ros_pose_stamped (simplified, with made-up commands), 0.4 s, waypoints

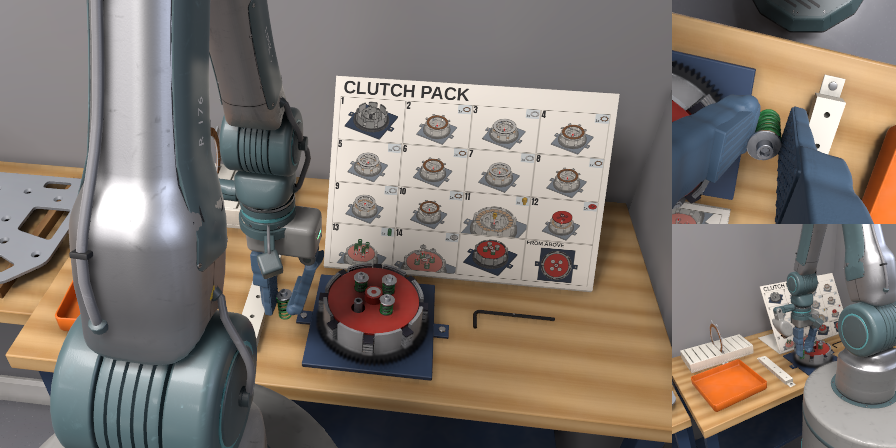R 317 73 112, -1 0 -100, -23 97 0, 18. Camera -203 -259 754, 70 33 -64, 43 -90 0
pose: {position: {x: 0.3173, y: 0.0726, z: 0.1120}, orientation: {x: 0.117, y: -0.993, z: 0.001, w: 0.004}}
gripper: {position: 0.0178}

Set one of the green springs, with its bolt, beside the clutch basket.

pose: {position: {x: 0.3188, y: 0.0877, z: 0.0766}, orientation: {x: 0.146, y: -0.989, z: 0.001, w: 0.004}}
gripper: {position: 0.0149}
